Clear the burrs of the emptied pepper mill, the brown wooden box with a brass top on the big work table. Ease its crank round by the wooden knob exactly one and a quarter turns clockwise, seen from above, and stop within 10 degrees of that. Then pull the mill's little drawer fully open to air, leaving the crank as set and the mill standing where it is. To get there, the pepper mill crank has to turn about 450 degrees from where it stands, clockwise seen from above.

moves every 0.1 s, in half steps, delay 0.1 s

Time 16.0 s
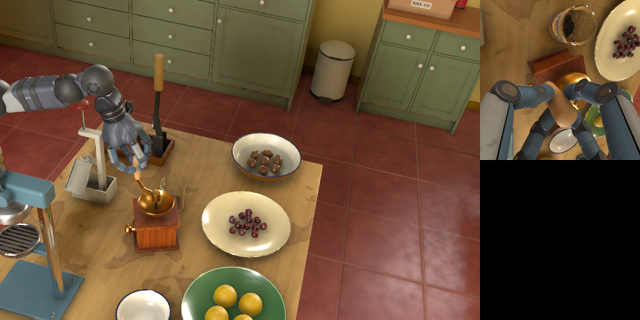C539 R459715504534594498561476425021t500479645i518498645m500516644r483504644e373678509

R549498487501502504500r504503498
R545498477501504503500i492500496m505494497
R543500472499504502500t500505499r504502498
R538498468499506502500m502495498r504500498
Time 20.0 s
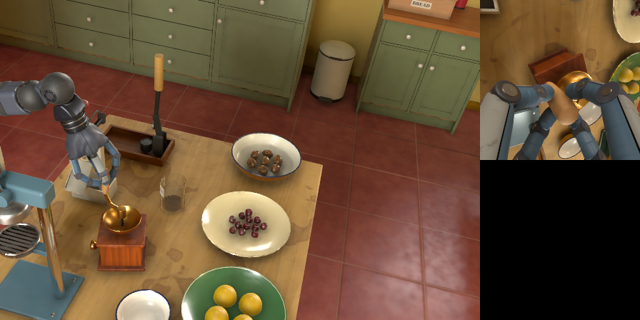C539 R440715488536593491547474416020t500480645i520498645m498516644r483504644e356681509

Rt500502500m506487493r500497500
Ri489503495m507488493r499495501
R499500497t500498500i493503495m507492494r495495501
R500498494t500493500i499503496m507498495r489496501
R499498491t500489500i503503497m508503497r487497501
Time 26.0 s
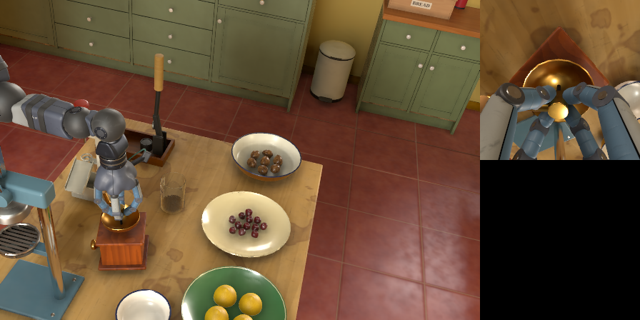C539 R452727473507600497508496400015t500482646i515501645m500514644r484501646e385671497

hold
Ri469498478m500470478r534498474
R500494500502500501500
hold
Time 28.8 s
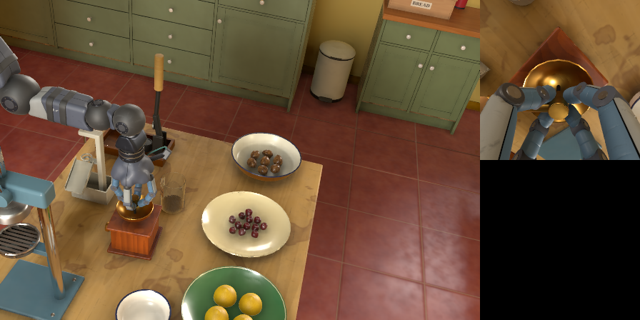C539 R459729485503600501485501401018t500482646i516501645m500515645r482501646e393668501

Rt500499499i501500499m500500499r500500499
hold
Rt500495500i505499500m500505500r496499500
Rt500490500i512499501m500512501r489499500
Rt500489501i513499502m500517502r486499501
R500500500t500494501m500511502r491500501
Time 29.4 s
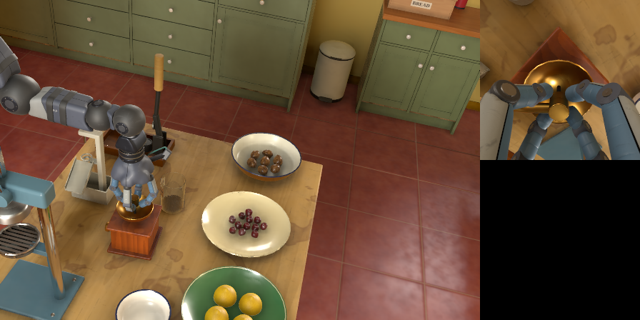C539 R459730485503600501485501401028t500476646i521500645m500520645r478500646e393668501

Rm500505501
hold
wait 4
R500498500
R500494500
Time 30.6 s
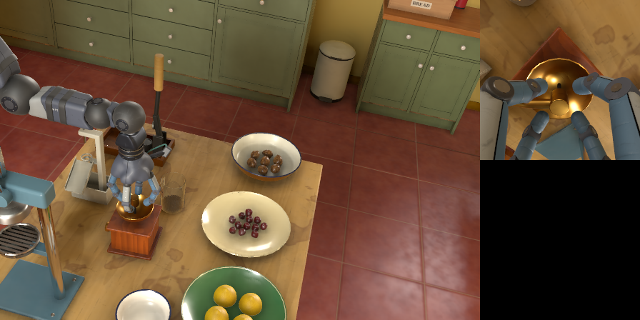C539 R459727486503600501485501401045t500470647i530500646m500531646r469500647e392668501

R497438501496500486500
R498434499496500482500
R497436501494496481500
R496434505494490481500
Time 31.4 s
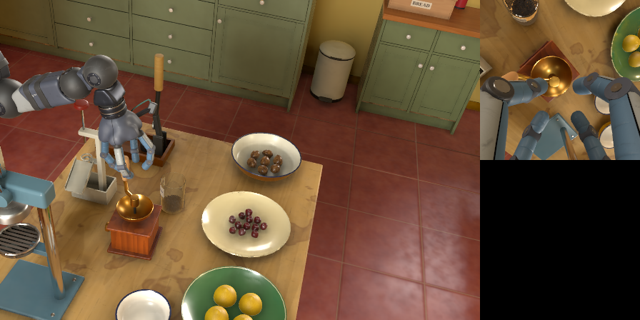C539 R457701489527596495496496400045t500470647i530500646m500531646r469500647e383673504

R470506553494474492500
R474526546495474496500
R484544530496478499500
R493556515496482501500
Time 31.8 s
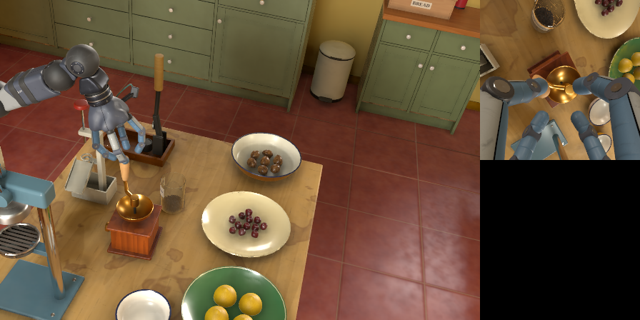C539 R451702500535594496515490402045t500470647i530500646m500531646r469500647e372678508

R499554504496488501500
R500544500498494499500
R500528500
R500512500
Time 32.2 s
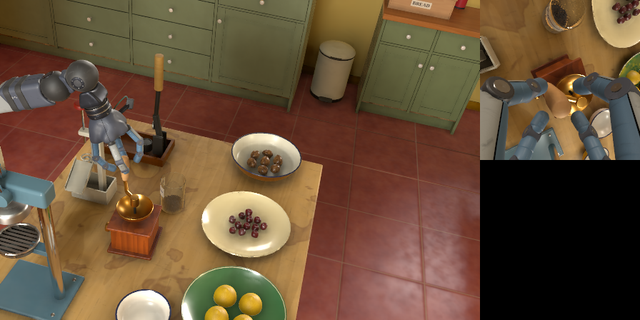C539 R450713502535594497525487404045t500470647i530500646m500531646r469500647e366679509

R500502500
hold
R500500500
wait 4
R499500502t500504500i497500500m500497500r504500500
R499500504t500506500i495500500m500495500r505500500
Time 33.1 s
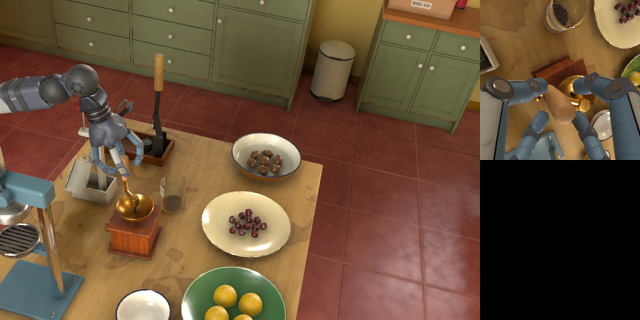C539 R450714502535594497525487404045t500470647i530500646m500531646r469500647e366679509

R499500504r505500500
Rt500505500i495500500m500495500r506500500
Ri495500500m500495500r505500500
Rt500502499i498500499m500498499r502500499
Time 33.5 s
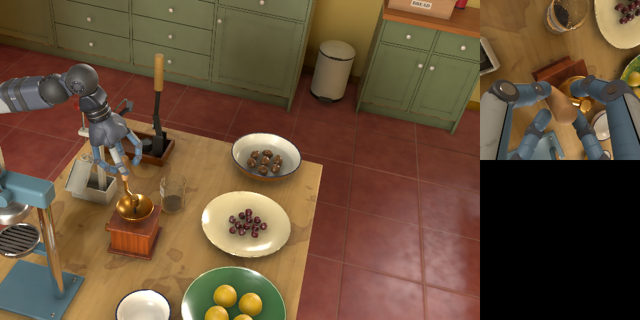C539 R450714502535594497525487404034t500476647i526500647m500526646r474500647e365680510

Rt500505498i493500498m500493498r507500497
Rt500501500i499500500m500498500r501500500
Rt500502499i497500499m500497499r504500499
R505500504500496500500t500502499i496500499m500497499r504500499
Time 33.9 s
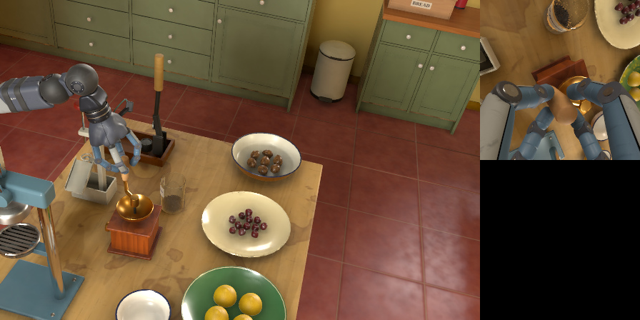C539 R450714502535594497525487404025t500480646i521500645m500521645r480500645e365680510

R515500507499494502500m500496498r505500498
R528498509497492501500i498500500m500498500r503500499
R537498510497492501500t500501500m501499500
R542498506499492502500i499498499r503502499
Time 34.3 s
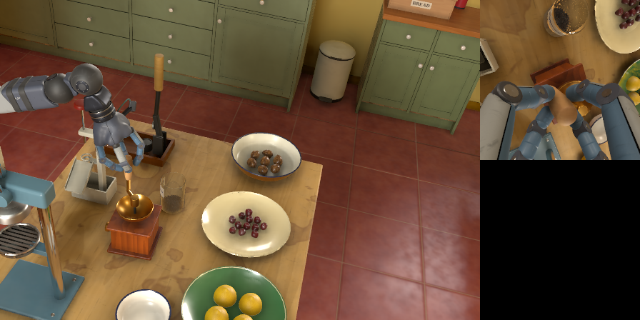C539 R453715503534594497528487405022t500481645i519501645m499519645r480499645e369679510

R544498502499492502500i498498499r503503499
R542500495497494503500i499498499r502504499
R541500490497496503500t500501500i500498500m501500500r501505500
R540500486497496501500i501498500m500501500r500503500
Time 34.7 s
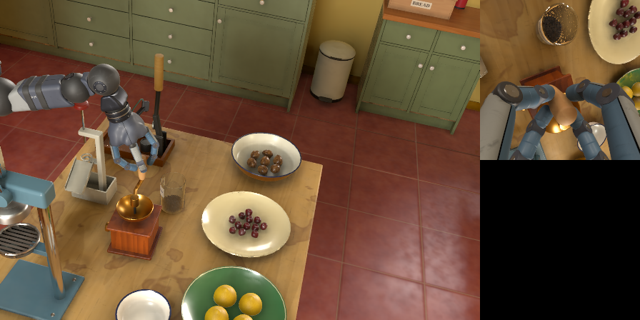C539 R462714504533594498534486407023t500481646i519501645m500519645r480498646e378676509

R538500481499498502500t499500500
R533500477499498504500i501500501m500502501r500501500
R530498474
R523500476497500501500r500499500
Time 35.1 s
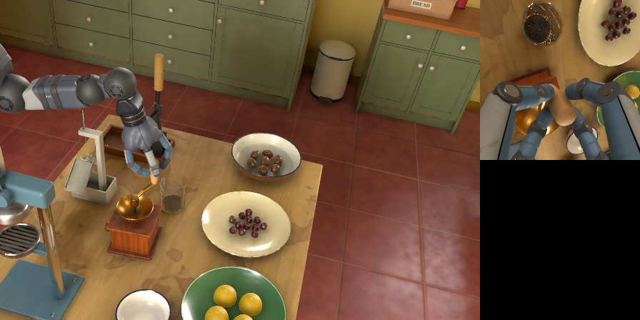C539 R470714501531595497536486408025t500480646i520499646m500520645r480501646e386672508

R514500482
Rt500501500
Rt500499500i501501500r499500500
hold
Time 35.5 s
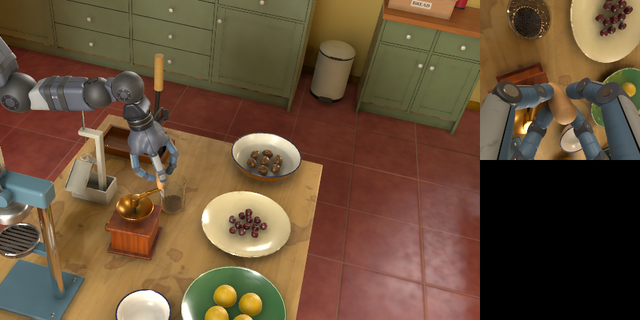C539 R473714497530595496536485408026t500479646i521500646m500521646r480500646e390670506

hold
R506500494
R513500487499500502500
R516500476
R515500467497500501500
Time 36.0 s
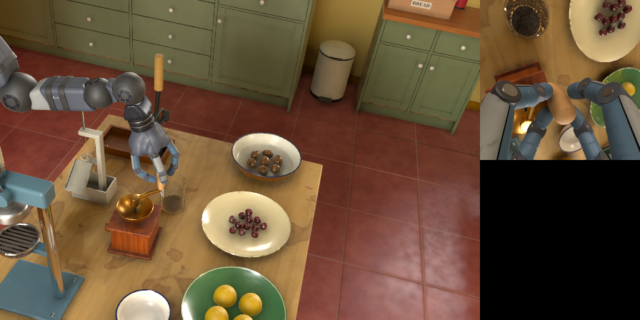C539 R475714495530595496536485408027t500478647i522500646m500521646r479500646e391669506

R513500460497500501500
R509500459497502501500
R503500459
R497500457497502501500
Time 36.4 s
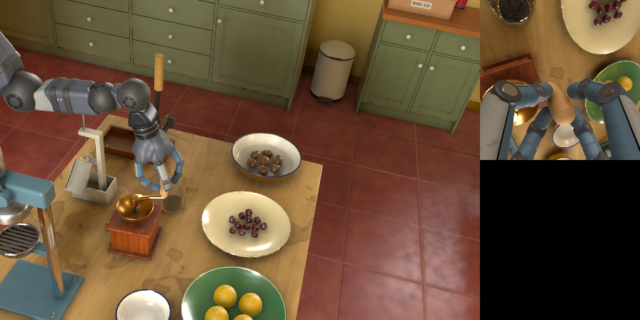C539 R477714488529596495536484408028t500478647i522500646m500521646r479500646e395667503

R494500460
R490500459497502501500
R485500461
R479500461498502499500
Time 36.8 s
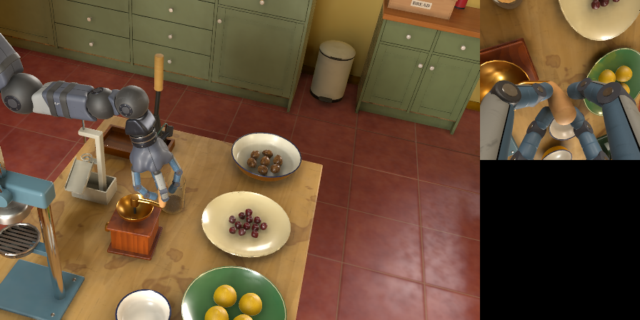C539 R476714479528596493535483408028t500478647i522500646m500521646r479500646e395666499

R475500468498504499500
R470500469
R469500473496500499500i499499500r499500501
R466502476496500499500
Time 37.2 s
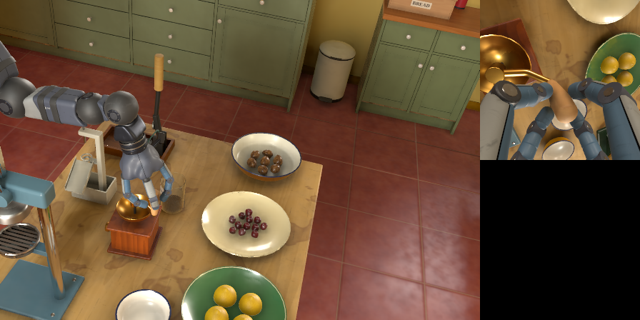C539 R471714472528596491533482407028t500478647i523501647m500521646r479500646e391668497

R463502479
R460500487498500499500
R459500491496498499500
R458500493496498499500
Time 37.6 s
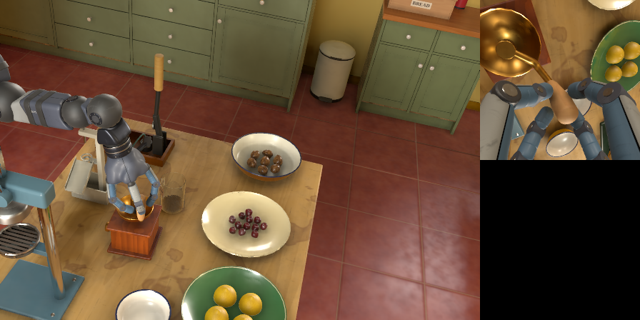C539 R464714467529595489533480408027t500478646i523501647m500521646r478500647e385671497

R460500499496496499500
R458502505496496499500
R459502510496496499500
R460500512496494499500
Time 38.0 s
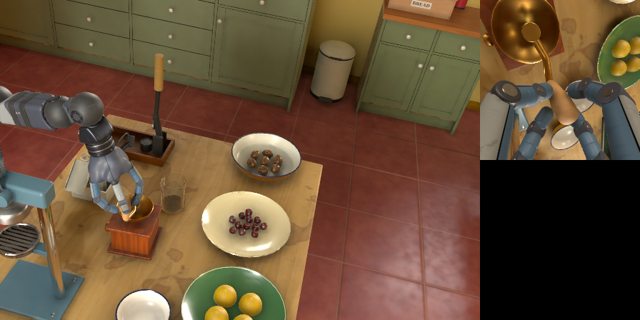C539 R455714467530594487535477409027t500478646i522500647m500521646r478500647e377675499

R465500518498492499500
R465502522498492499500
R468500527496490499500
R469500530496488499500
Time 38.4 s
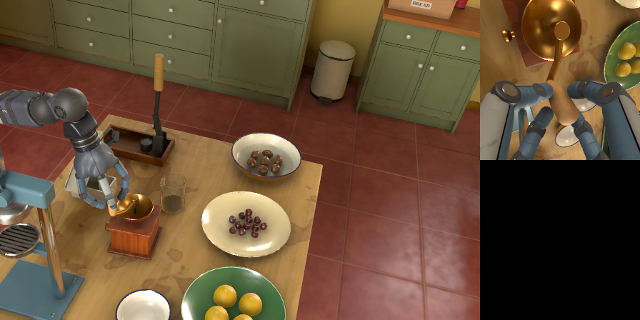C539 R447714471532594487539474412027t500478646i522500647m500521646r478500647e368678503

R477500532498488499500
R480502535497486501500
R484502537497484501500
R487500538497484501500
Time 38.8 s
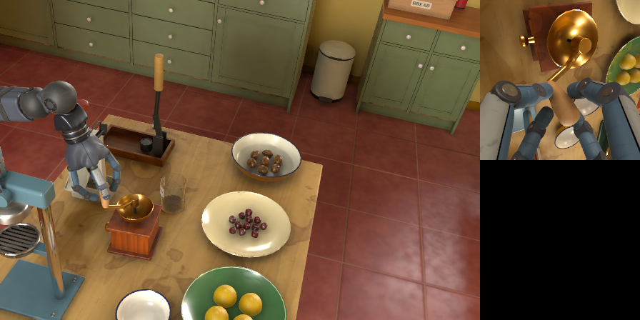C539 R441714478534593488547472416028t500478646i522500647m500522646r478500647e361680506

R493500540498484499500
R498500539498482499500
R500500532499484502500
R503500522499490502500
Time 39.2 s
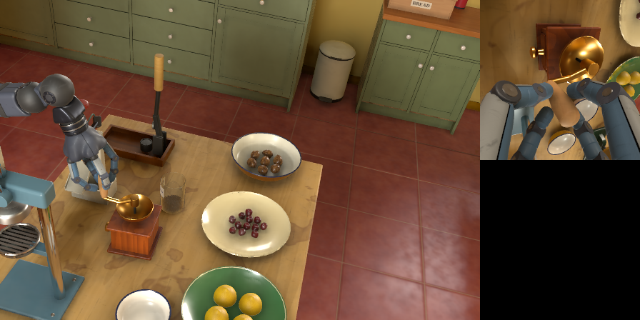C539 R439714486535593490557471423028t500478646i522500647m500522646r478500647e357681508

R504500512500496500500
hold
hold
hold
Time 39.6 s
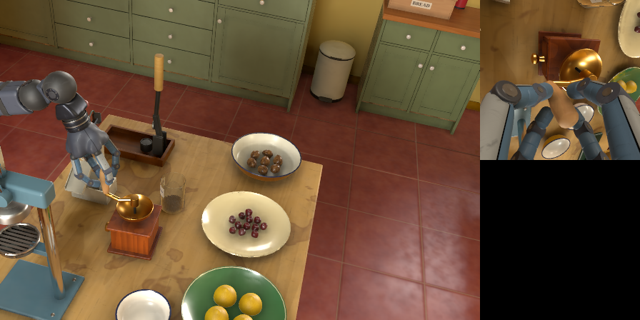C539 R440714489535593492561471426028t500478646i522500647m500522646r478500647e358681509

R498484499t500497500i504500500m500504500r497500500
R499464497498496499500t500493500i507500500m500507500r493500500
R499444496493486496500t500490500i510500500m500511500r490500500
R493436496487476494500t500492500i509500500
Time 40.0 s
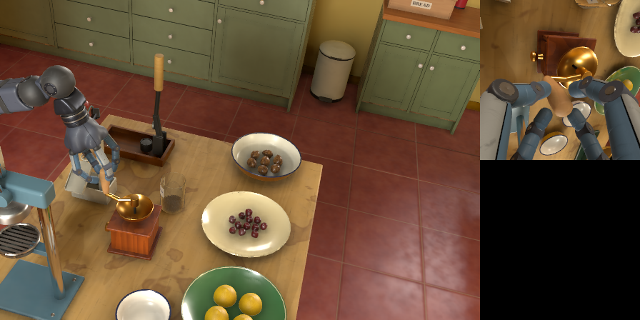C539 R440709489536593491562469428036t500473647i526500647m500526646r474500647e359681508

R466452493483470494500
R442476489479470493500i503500500r497500500
R430506488477470492500
R439528488477470494500
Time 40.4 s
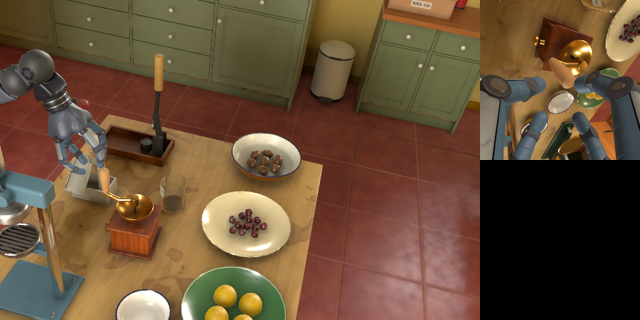C539 R432701487543589488574457448050t500467647i533500647m500533646r467500647e353681510

R456544492477472494500
R474552496477470494500
R484558497478470497500
R492558497478470497500
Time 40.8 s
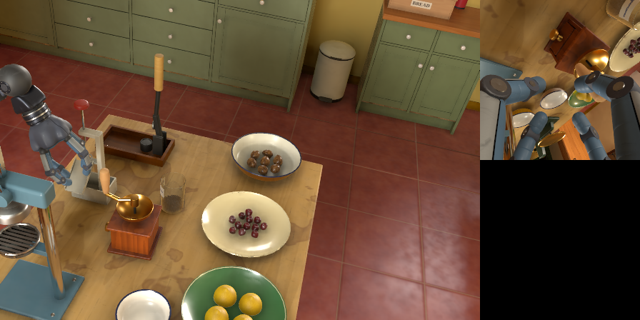C539 R423710485549585483581448474050t500467647i533500647m500533646r467500647e334680516

R496556501478470495500
R497556501476470496500
R500556500476470496500
R501556498478470495500
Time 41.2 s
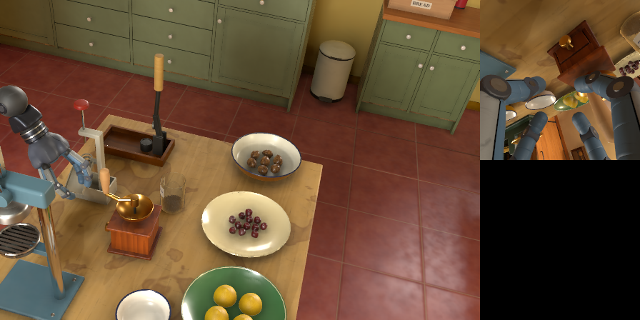C539 R423723485556581481583444502050t500467647i533500647m500533646r467500647e326678519

R504556499481468494500
R508554503483466494500
R512554502485466493500
R516554501487466494500
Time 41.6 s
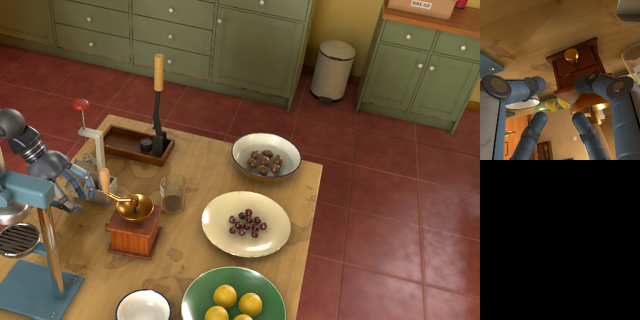C539 R424735485563576484576443529050t500467647i533500647m500533646r467500647e325678523

R520556502486466491500
R523556506488466492500
R525552508494474494500
R525544506497482495500
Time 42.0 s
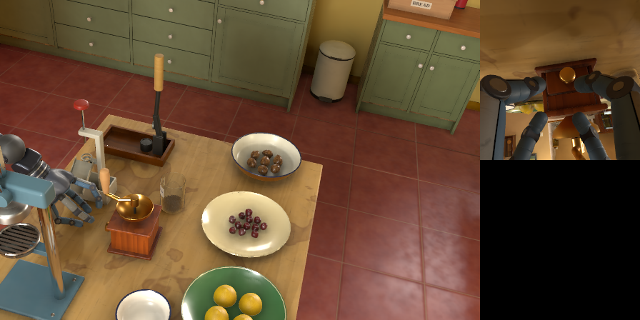C539 R429747486570571494563442552050t500467647i533500647m500533646r467500647e333679524

R513526506
R504508501500496500500
hold
hold
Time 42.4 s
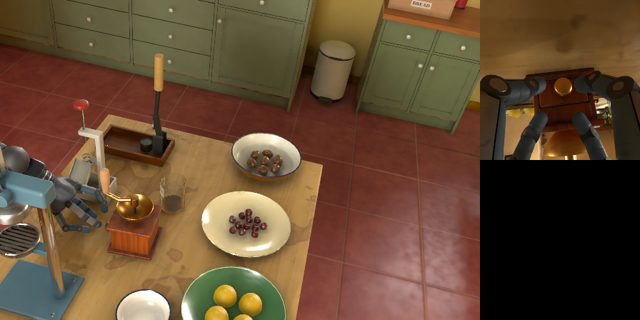C539 R432751487572570498558441556050t500467647i533500647m500533646r467500647e337680521

R506508502t500502500i498500500m500499500r503500500
R513516504t500505500i495500500m500495500r506500500
R520520504i495500500
R522522505t500505500i495500500m500495500r506500500
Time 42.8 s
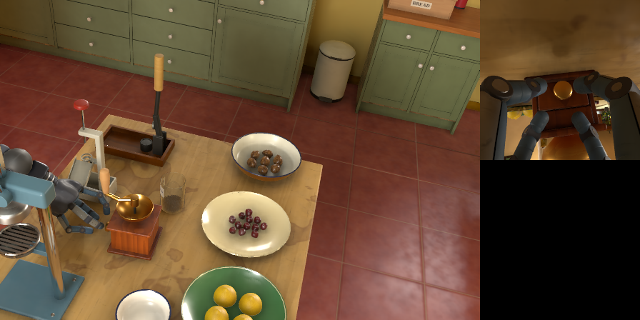C539 R434753488572570498558441556045t500470647i531500647m500531646r470500647e338681519

R523522501t500504500i495500500m500495500
R520522502t500501499i497500499m500498499r503500499
R517518499t500505498i492500497m500493498r508500497
R513512500t500501500i499500500m500498500r501500500
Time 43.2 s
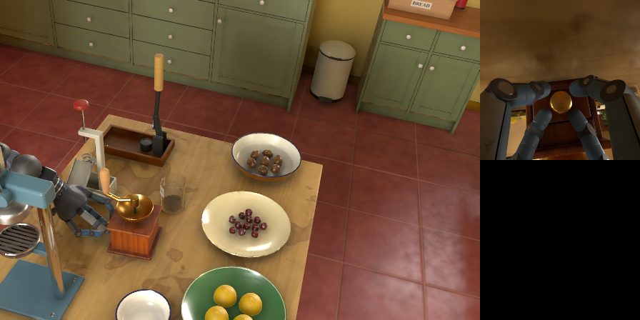C539 R438758489572570498558441556036t500474646i526500646m500526646r475500647e342681515

R506506500t500502500i497500499m500497499r504500499
Rt500504499i494500498m500494498r507500498
Rt500499500i501500500m500501500r499500500
R500500500t500498501i503500501m500502501r496500501
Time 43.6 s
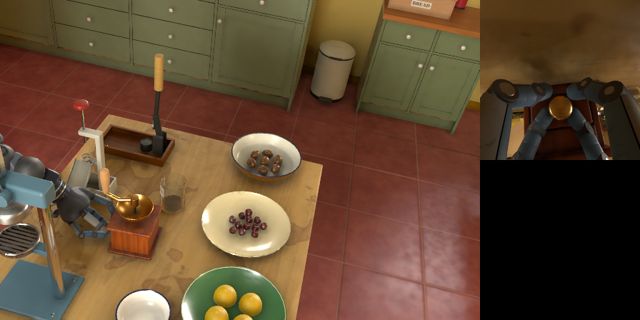C539 R440759488572570498558441556027t500478645i520500644m500521645r480500645e344681514

Rt500498501i503500502m500504502r497500501
Rt500503501i498500501r498500501
Rt500500501i501500500
Rt500503499i496500498m500494498r506500498
Rt500501500i500500501m500499500r501500500
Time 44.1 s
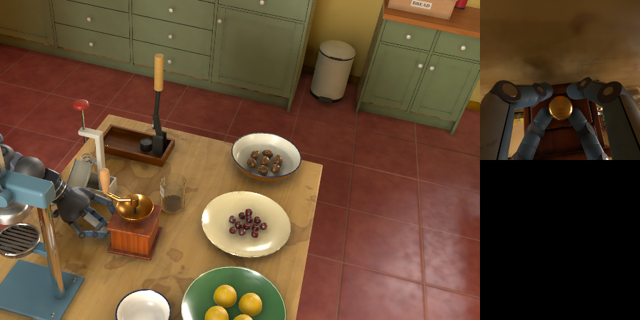C539 R440759488572570498558441556032t500477647i522500646m500525646r476500646e344681514

Rt500502500i498500501m500496500r502500500
Rt500502499i498500499m500498499r502500499
Rt500501500i499500500m500500501r500500501
Ri499500500m501500500r500500501
Rt500503499i495500498m500495498r504500498
Rt500506497i491500496m500490496r509500496
R498500499t500499501i501500501m500499501r500500501
R492500499
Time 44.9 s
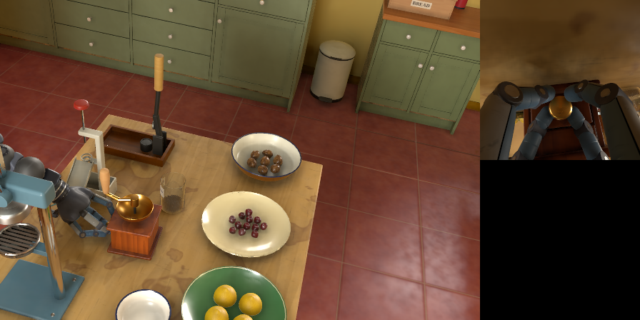C539 R440759489572570498558441556022t500482645i517500645m500520645r481500645e344681514

R487500502t500499501i500500501m500499500r501500500
R484502503t500499501i502500501m500499500r500500499
R480500502m500498499r501500499
R478500503t500499500
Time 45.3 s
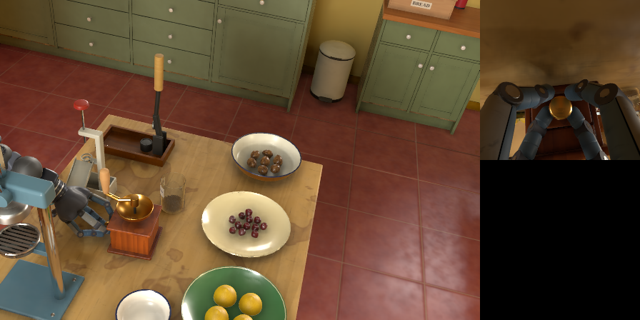C539 R438759489572570498558441556025t500480646i519500646m500522647r479500647e342681515

R482500503m501498499
R487500502
Rm501497499
R496500501m501497498
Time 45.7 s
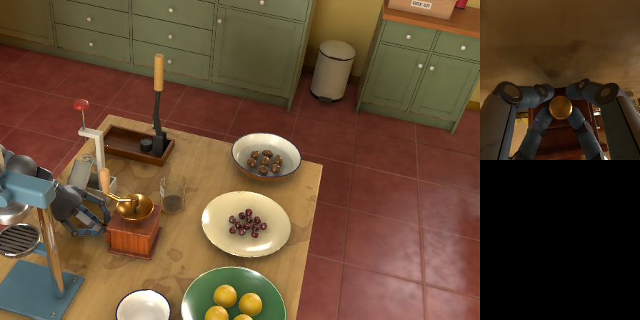C539 R434759489572570498558441556027t500480647i521500647m500522647r479500647e340681517

Rm501496498
Rr502500500
hold
hold
R491502501m501496498
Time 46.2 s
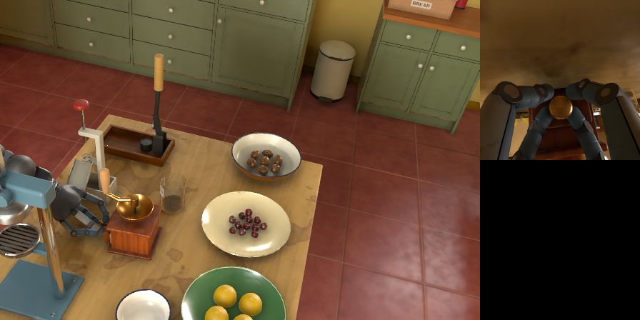C539 R434759489572570498558441556026t500479646i521500647m500522647r479500647e340681517

R482502503
R471500505m501495498
R465500505r501500499
R465500505
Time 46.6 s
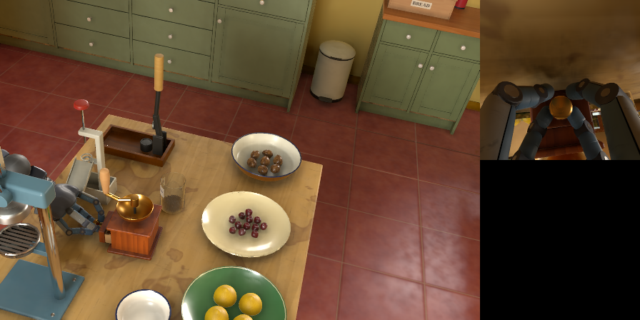C539 R430759490572570498558441556026t500479646i521500647m500521647r479500647e338681519

R467500504
R473502504r501500499
R480500502m500495499
R487500500
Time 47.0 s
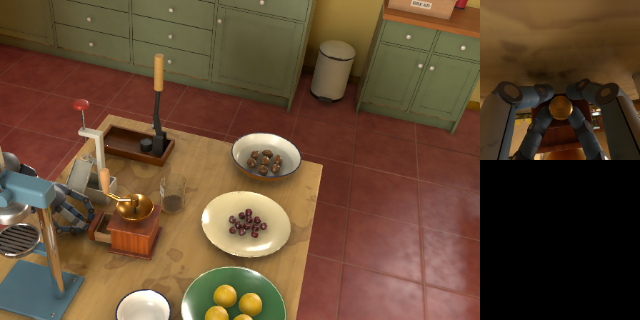C539 R423759491572570498558441556026t500479646i521500647m500521646r480500646e336680524

R491502501r501500500
Rm500495498
hold
R496500501
Rr503500499
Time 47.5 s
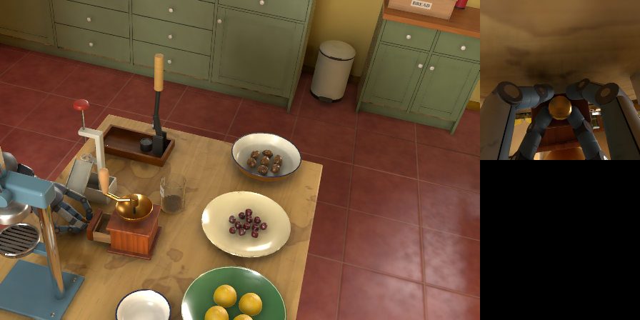C539 R422759491572570498558441556026t500479646i521500647m499521647r478500647e336679525

hold
hold
R496498501t500498500i502500500m502496497r501501499
R493494502t500495500i505500500m502501498r497501499
